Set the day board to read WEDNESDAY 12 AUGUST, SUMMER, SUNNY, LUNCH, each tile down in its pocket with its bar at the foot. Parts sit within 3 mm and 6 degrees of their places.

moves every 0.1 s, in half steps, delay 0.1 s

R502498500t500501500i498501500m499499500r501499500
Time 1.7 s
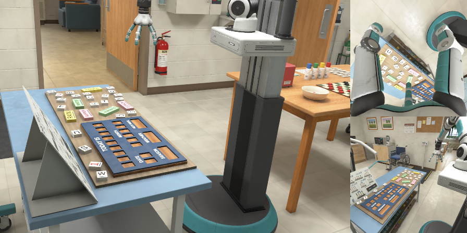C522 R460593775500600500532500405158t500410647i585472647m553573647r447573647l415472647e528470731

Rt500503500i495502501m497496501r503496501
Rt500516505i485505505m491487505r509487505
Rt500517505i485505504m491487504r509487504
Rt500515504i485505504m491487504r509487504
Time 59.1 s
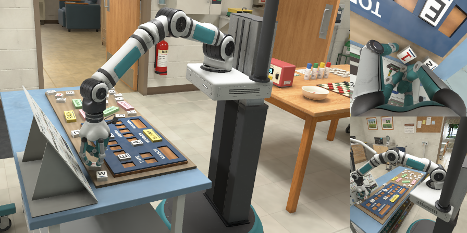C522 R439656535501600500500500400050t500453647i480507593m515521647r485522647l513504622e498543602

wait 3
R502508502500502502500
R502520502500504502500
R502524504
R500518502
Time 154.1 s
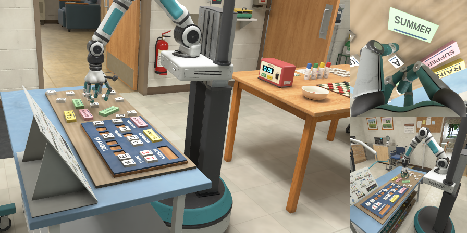C522 R410652682500600499408500461050t500453647i480507593m515521647r484522647l513504622e465507705

R472522544502502500500
R485518523
R495510510
R500504504
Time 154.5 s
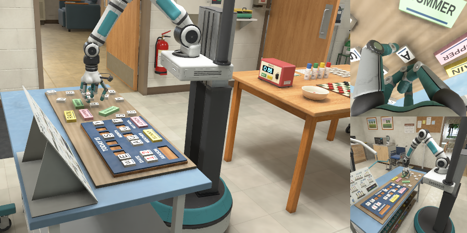C522 R405656688501600500408501461050t500453647i480507593m515521647r484522647l513504622e461510707

R502500504
hold
R500498502
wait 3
R500510502
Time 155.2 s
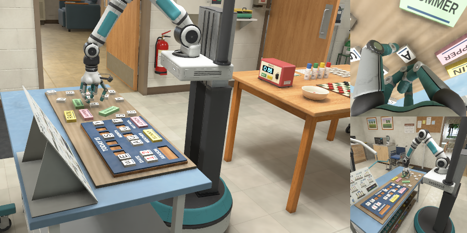C522 R405656688501600500408501461050t500453647i480507593m515521647r484522647l513504622e461510707

R500522502
R500524502
R500520502
R502512502
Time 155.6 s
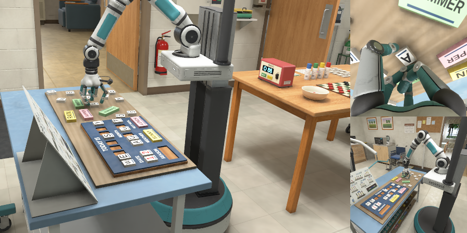C522 R405660688501600500408501461050t500453647i480507593m515521647r484522647l513504622e458513706

hold
hold
Rt500510499m498497500r502497500
hold
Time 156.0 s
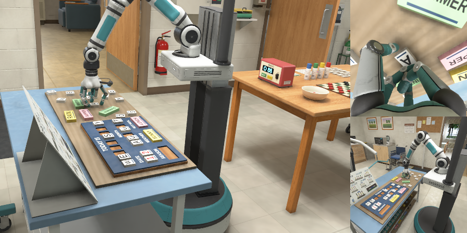C522 R405661688501600500408501461048t500455647i480507593m515521647r485521647l513504622e458513706

Rt500508500m498497500r502497500
Rm498497500r502497500
Rt500502500m498497500r502496500
Rt500503499m498497500r502496500
Rt500505498m498496500r502496500
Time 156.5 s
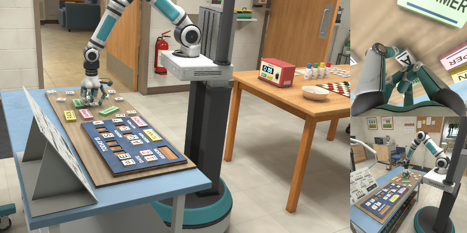C522 R405661688501600500408501461039t500462647i480507593m513518647r487518647l513504622e458513706

Rt500507498m498496500r502496500
Rt500508497m497495499r503495498
Rt500509496m496493497r504493496
R500500502t500510496m496492496r504492496
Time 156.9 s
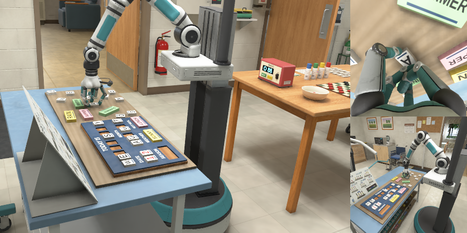C522 R405661688500600500408501461037t500464646i480507593m512517649r488518648l513504622e458513706

hold
hold
Rt500500501m500497498r501496497
R502492500r501495497
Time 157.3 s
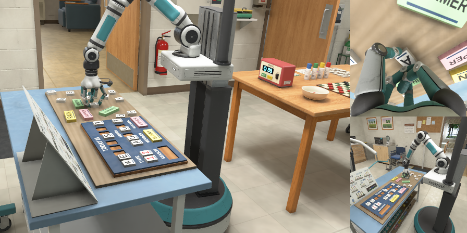C522 R405661688501600500408501461036t500463646i480507593m511517648r489517648l513504622e458514706

R502482500t500501501m500496498r502494497
R507464486t500505500m499495497r502493497
R514444461500498502500t500508498m498495497r503493497
R524444427500498504500t500512496m497496497
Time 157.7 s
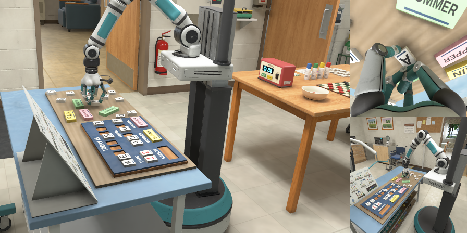C522 R406656685500600500408501461035t500460648i480507593m512514646r489514646l513504622e460511706

R534462396502498504500
R539482378502496504500
R539494370502496506500t500504498m499499501r501500500
R541498370500496506500t500505497m498498500
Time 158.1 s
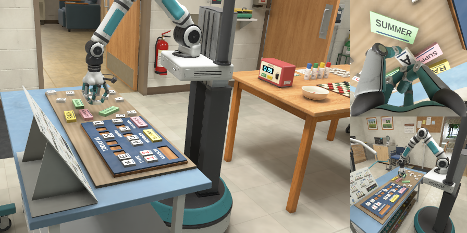C522 R414649659496600503409498459035t500462647i480507593m511516647r489516647l513504622e470508694

R543498371500496504500m498496500r501498499
R541498374500496504500t500507496r501496498
R539498376500496504500t500509497m498493498r502494498
R536498386500496504500t500510497m498493496r502492497
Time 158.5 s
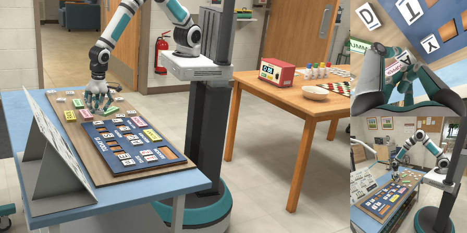C522 R421649635493600504410495457036t500463645i480507593m511517648r489517647l513504622e474511683

R533498402500498504500
R526502424500498504500
R517510445500498502500t500501501m500497498r501497498
R510514467t500502502r501496498
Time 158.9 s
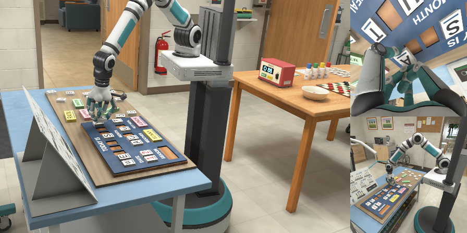C522 R428651614490599505411493455035t500462646i480507593m511516647r489516647l513504622e478519671

R507510484t500504501m500496497r501495497
R504504496t500508500m500495498r501495497
Rt500511497m499495498
Rm499495499r501495498
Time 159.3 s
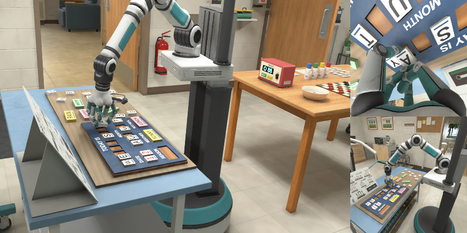C522 R428652611490599505411493455035t500461649i480507593m512515646r489515646l513504622e478521669

hold
hold
hold
R498504502504500496500
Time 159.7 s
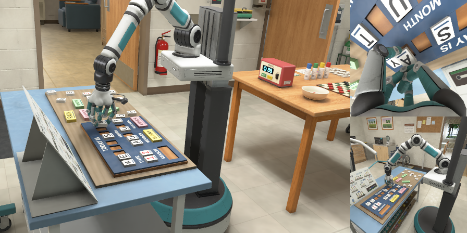C522 R428652611490599505411493455035t500462648i480507593m511516647r489516646l513504622e478521669

R496510502505502490500
R496512502507504488500
R496510502507504488500
R498510502
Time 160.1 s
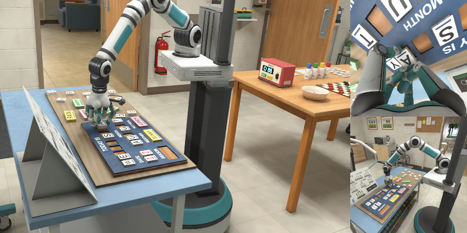C522 R428655611497600509410502456035t500462648i480507593m511516647r489516646l513504622e476524668

R500510502
R504504500
R506502500500500498500
R504502502496500492500
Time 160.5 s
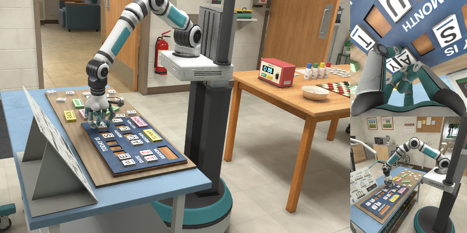C522 R428657611500599510410504457035t500462648i480507593m511516647r489516646l513504622e475527667

R498502504493500486500
R498502506491500490500
R498500506492500496500
R500500504494500500500t500501497m499499499r500498500
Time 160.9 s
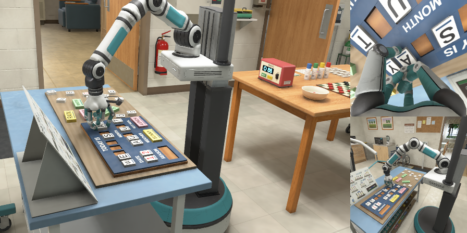C522 R428657611506600505410508456035t500462648i480507593m511515647r489516646l513504622e472528668

Rt500499497r500497500
R502500502498500500500r501496500
Rt500505497r501496500
Rt500510497r501496500
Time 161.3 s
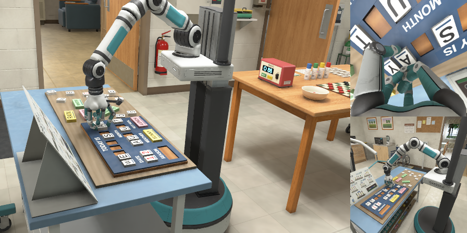C522 R428658611506600503410507456036t500459646i480507593m511515646r489515647l513504622e472527668

Rt500512497r501496499
Rt500494500m503503500r498503500
Rt500490500m503503500r497503500
Rt500490500m503503500r497503500
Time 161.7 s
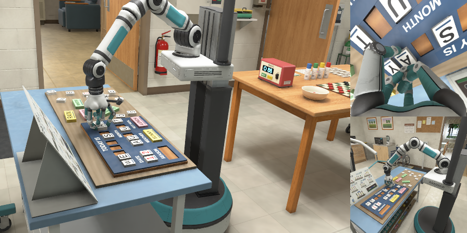C522 R428658611506600503410507456040t500457646i480507593m513517646r489516647l513504622e472527669

Rt500495500m503504500r497503500
Rt500502500m503504500r496503500
Rt500504500m503504500r496504500
Rm503504501r495505502
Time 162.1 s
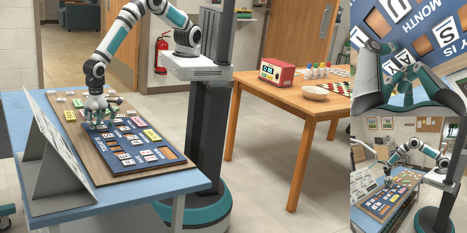C522 R428658611506600503410507456047t500454646i480507593m515521646r486518646l513504622e472527668

Rt500502500m502503502r495506503
R500498502m500501501r498503502
Rm498498501r500502502
Rm497497500r502500501
hold
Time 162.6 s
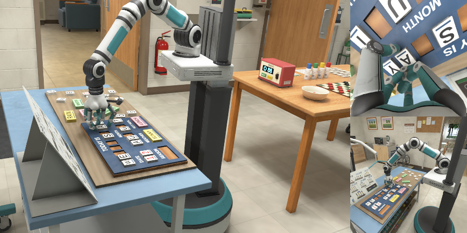C522 R428658611506600503410507456047t500456646i480507593m516522647r485519647l513504622e472527669

hold
R502490504m501501500r500502501
R498478506500502500500r500503501
R485466523500516500500t500499500
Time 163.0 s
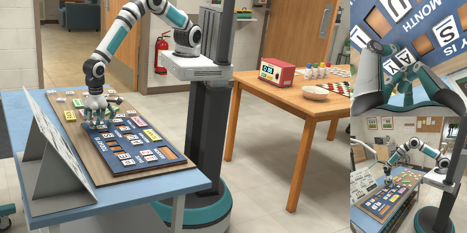C522 R428657612506600504410507456045t500456646i480507593m514520647r486520648l513504622e473526669

R470464546502532502500t500498501m501501500r499501499
R450476575502550502500m501501500
R437490594502566504500t500498501r499500499
R428498604502574504500
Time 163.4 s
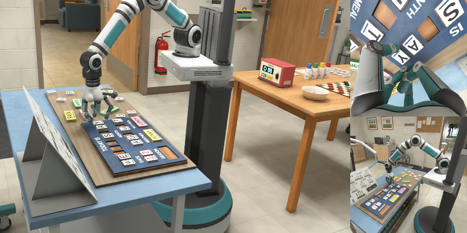C522 R420651623506600503402506483049t500454646i480507593m515521647r486521647l513504622e469521677

R426498608504576504500
R426498608504576504500
R426498608502576504500
R428498608502576504500
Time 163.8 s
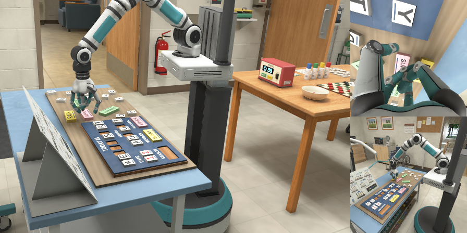C522 R406651642505600502405504532050t500453647i480507593m515521647r485521647l513504622e463519686

R428498608504578504500
R426498606504576504500
R426498606502576504500
R428498608502576504500
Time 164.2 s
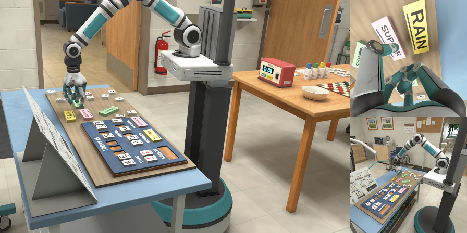C522 R389651665504600502438501578050t500453647i480507593m515521647r485521647l513504622e456520697

R428498608502576504500
R426498606502576504500
R426498606502576504500
R426498608500578504500
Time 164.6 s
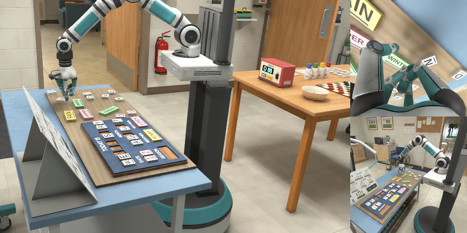C522 R371651691503600501497499600050t500453647i480507593m515521647r485521647l513504622e447526711

R428498606500576504500
R429498602500574504500
R435498596502570502500
R443502585500560502500
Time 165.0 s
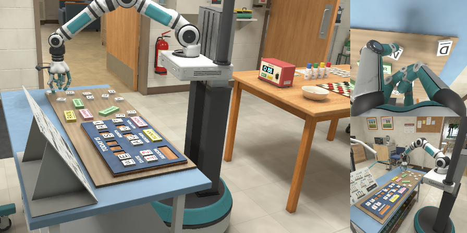C522 R356651713501600500550500586050t500453647i480507593m515521647r485521647l513504622e440535722

R452508571500550502500
R467516552500536502500
R478520535502524502500
R489516519502514502500
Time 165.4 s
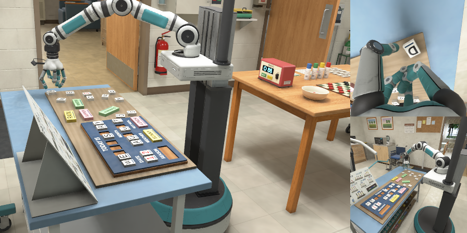C522 R347653725501600500575500567050t500453647i480507593m515521647r485521647l513504622e437543727

R496508508500506502500
R500502502
hold
R502498500500500500500
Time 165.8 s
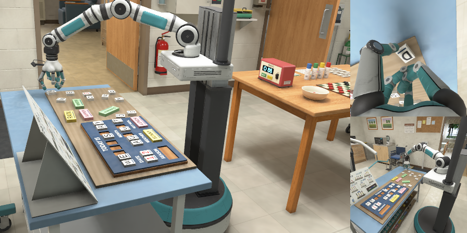C522 R345656728500600500579500562050t500453647i480507593m515521647r485521647l513504622e436546728

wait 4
R502498498
hold
hold
hold
R502508500
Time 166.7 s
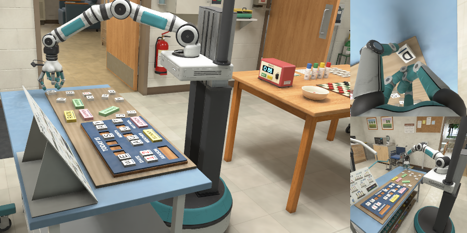C522 R345656728500600500579500562050t500453647i480507593m515521647r485521647l513504622e436546728

R502520500
R502524500
R502520500
R502512502
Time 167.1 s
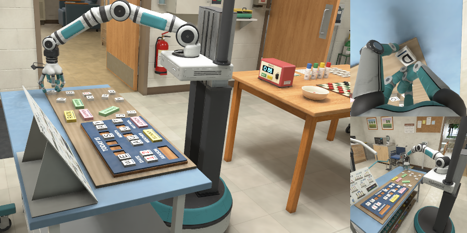C522 R345661728500600500579500562050t500453647i480507593m515521647r485521647l513504622e435549728

hold
hold
R502498500
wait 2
Rt500510500m498496500r502496500
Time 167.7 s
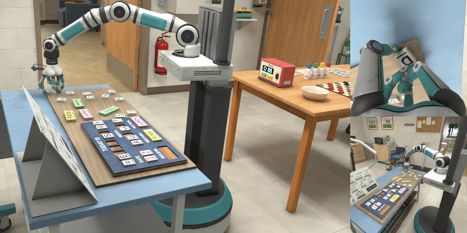C522 R345661728500600500579500562050t500453647i480507593m515521647r485521647l513504622e435550728

hold
hold
Rm497497500r503496500
Rt500503499m497497500
Rt500505498r503497500
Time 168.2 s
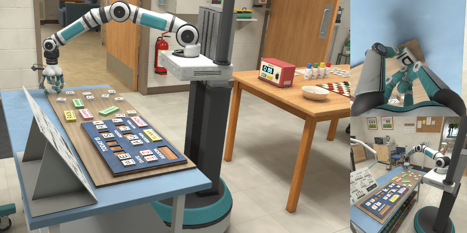C522 R345661728500600500579500562039t500462647i480507593m513518647r487518647l513504622e435550728

Rt500507497m498496500r503496499
Rt500509496m498495499r503494498
Rt500510496m498493498r504492496
Rt500510497m497491496r503491496
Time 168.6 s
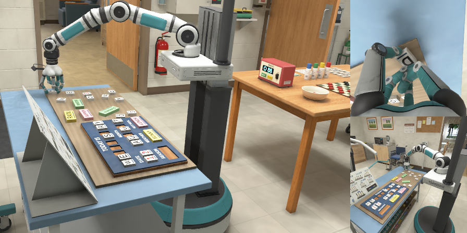C522 R345661728500600500579500562036t500464646i480507593m512517648r489518648l513504622e435550728

hold
hold
R502486500500498500500
R506472494500496500500
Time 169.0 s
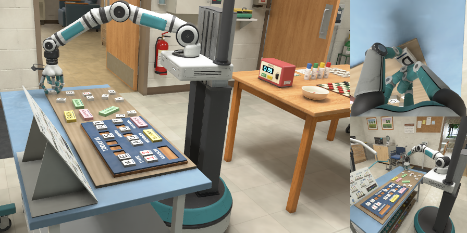C522 R345661728500600500579500562035t500463646i480507593m511517648r489517648l513504622e435550728

R519452475500484502500
R537440450500466502500
R558450421502446502500
R573472398502434502500
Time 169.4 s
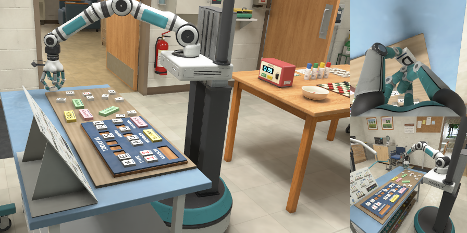C522 R348653722499600500570501571035t500463646i480507593m511517648r489517648l513504622e438540725

R580490387502428500500
R580496387502424500500
R582498387502424502500
R582498387502424502500
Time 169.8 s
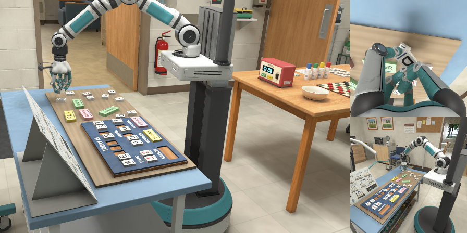C522 R364649700498600501525499597035t500463646i480507593m511517648r489517648l513504622e447526714

R582498389504424500500
R580498389504426500500
R578498388504426500500
R580498387504426500500
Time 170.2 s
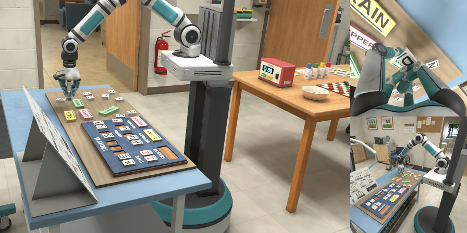C522 R381649675495600503470496595035t500463646i480507593m511517648r489517648l513504622e455519702

R580498389504424500500
R580498389504424500500
R580498389504426500500
R580498389504426500500
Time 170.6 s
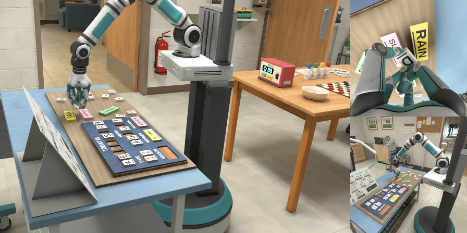C522 R398649651493600503424493564035t500463646i480507593m511517648r489517648l513504622e464516690

R580498389506426500500
R580498389506426498500
R578498392506426498500
R574498396506430500500
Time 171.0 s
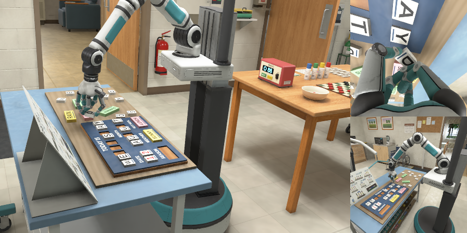C522 R415649627492600504401491514035t500463646i480507593m511517648r489517648l513504622e472517678

R565496408506438500500
R556498425506448498500
R541506444504460498500
R530514462502474500500
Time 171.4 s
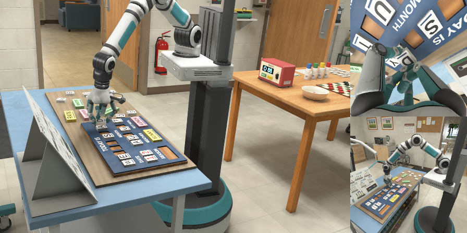C522 R429649606490599505406492468035t500463646i480507593m511517648r489517648l513504622e480521668

R517512479500486500500
R508506492498494500500
R504502500
hold
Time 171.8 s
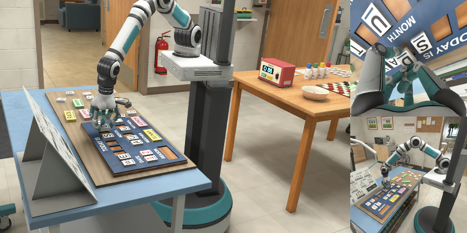C522 R433652600490599505411493455035t500463646i480507593m511517648r489517648l513504622e481524664

hold
hold
R500498502500498500500
hold
R500498502500500500500
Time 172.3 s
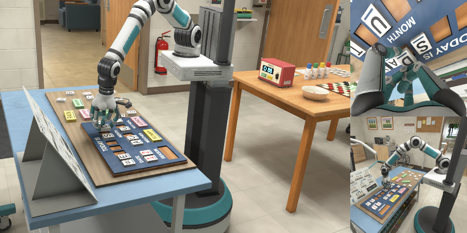C522 R434652600490599505411493454035t500463646i480507593m511517648r489517648l513504622e481524664

hold
R502498502
R502508504498500502500
R502518506496498504500
R502518506
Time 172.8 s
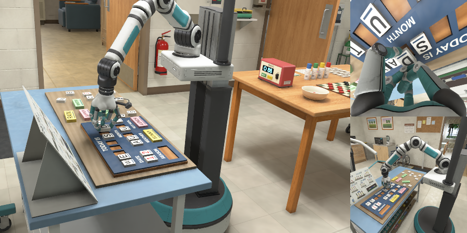C522 R434654600489599504411492455035t500463646i480507593m511517648r489517648l513504622e481525664

R502512502
R504506502
R506502502
R502500502496500494500
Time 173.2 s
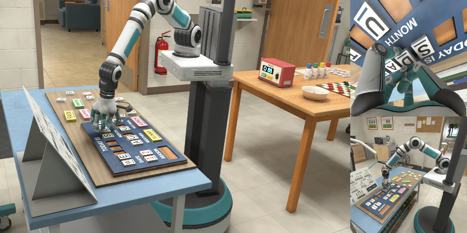C522 R434657601488599503412491454035t500463646i480507593m511517648r489517648l513504622e481526663

R498502502493502486500
R496504502495502482500
R496502502499500484500
R498500502
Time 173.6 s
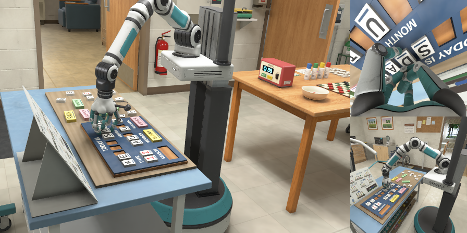C522 R434658601497600500411498455035t500463646i480507593m511516648r489517648l513504622e478527664

R500500502500500496500t500500501m500497498r501497498
Rt500501501
Rt500503500m501497498
Rt500506498m501496497r501496497
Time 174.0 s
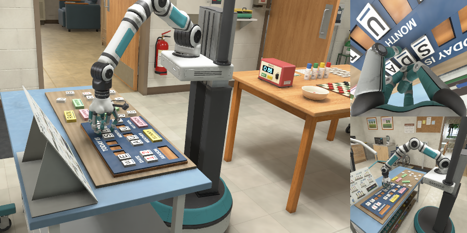C522 R433658601500600501411501454036t500461648i480507593m511516647r489516647l513504622e477528664

Rt500508497m500494498r502495497
Rt500492499m504502500r497503500
Rm504502500r497503500
Rt500490499
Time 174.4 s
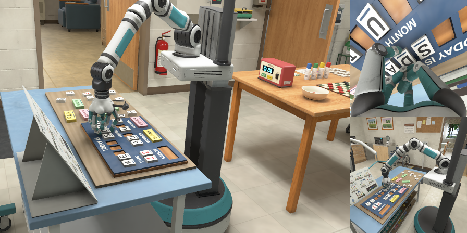C522 R433658601500600501411501455037t500460647i480507593m512516646r489516646l513504622e477528664

Rt500491500m502504499r497504500
Rt500496501m502505500r498503501
Rt500500501m500504501
Rt500503500m500502501
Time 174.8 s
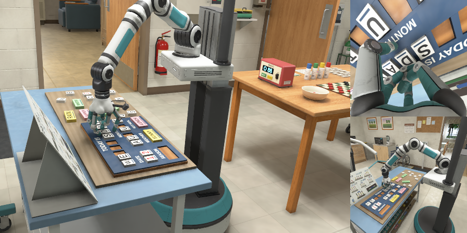C522 R434658601500600501411501455052t500449647i480507593m515520646r485520646l513504622e477528664

Rm499500501r500502501
hold
Rr499503501
Rm500499499
hold
Rr498502500
hold
Rm500500501r498501500
R500498504r499500500
Rr500499500
